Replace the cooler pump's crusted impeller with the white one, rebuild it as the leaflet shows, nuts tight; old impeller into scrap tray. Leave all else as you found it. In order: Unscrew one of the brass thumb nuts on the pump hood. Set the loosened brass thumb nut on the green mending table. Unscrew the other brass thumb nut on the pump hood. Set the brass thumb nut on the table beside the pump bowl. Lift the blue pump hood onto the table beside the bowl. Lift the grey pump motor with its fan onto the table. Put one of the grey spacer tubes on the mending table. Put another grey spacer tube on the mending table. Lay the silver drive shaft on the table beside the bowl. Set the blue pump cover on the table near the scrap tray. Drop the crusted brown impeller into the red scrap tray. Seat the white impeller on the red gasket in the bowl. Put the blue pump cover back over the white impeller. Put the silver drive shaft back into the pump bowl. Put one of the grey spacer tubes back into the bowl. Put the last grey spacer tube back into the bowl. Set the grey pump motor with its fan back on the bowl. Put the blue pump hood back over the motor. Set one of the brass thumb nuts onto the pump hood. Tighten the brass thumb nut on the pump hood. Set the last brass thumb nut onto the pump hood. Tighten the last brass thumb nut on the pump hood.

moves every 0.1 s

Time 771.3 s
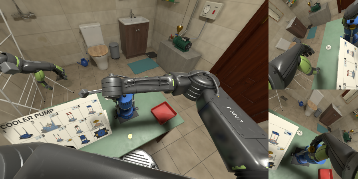C550 R471605325500600500478500598023t514528625i524566626m506566625r490540566l478539560e555559305 L404580330500600500457500409060t515491625i521415626m504416625r488415622l473413609e367556243 E511550

R501499499500498500500t501505498i500497499m500498499
R501499499500487500500t502514496i499494498m500495498r500500498l501501498
R501499498500475500500t502522493i498489497m499492496r500500497l501500497
R501498498500475500500t502524492i498488497m499490496l501500497
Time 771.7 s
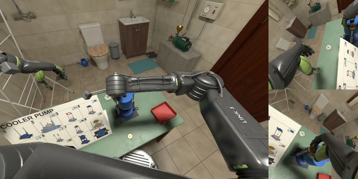C550 R471605325500600500460500592020t515530624i524566626m506565625r490540565l479539558e559559305 L404580330500600500457500410060t515491625i521415626m504416625r488415622l473413609e367556243 E511550

R501497499500480501500i498487496m500489495r500500497l501500497e513498499
R501497499500483501500r500500497
R501496499500484500500r500500497l500500498
R500496499500485500500m499490496r500500497l500500498
